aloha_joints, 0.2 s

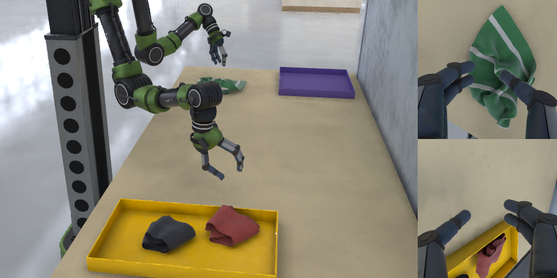R joints 39 19 90 -3 -112 -35, 539 -539 889, 58 -6 -81, 81 -7 59, 49, tips 0 -33 146, 12 32 147, -12 32 147. L joints 49 1 117 47 -110 94, 402 460 918, 18 9 -98, 60 -80 4, 37, tips 0 27 146, 12 -26 146, -12 -27 146. Torso joints 638. Base. Camera 638 -1761 1571, -12 90 -43, 99 13 0
[0.862, 0.017, 2.045, 0.822, -1.912, 1.638, 0.29, 0.000, 0.027, 0.146, 0.012, -0.026, 0.146, -0.012, -0.027, 0.146, 0.679, 0.328, 1.572, -0.046, -1.956, -0.602, 0.39, 0.000, -0.033, 0.146, 0.012, 0.032, 0.147, -0.012, 0.032, 0.147, 0.638, 0.000, 0.000, 0.000]

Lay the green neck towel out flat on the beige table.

[0.862, 0.016, 2.048, 0.821, -1.913, 1.639, 0.29, 0.000, 0.028, 0.146, 0.012, -0.026, 0.146, -0.012, -0.026, 0.147, 0.681, 0.329, 1.571, -0.046, -1.955, -0.604, 0.38, 0.000, -0.033, 0.146, 0.012, 0.032, 0.147, -0.012, 0.033, 0.147, 0.638, 0.000, 0.000, 0.000]
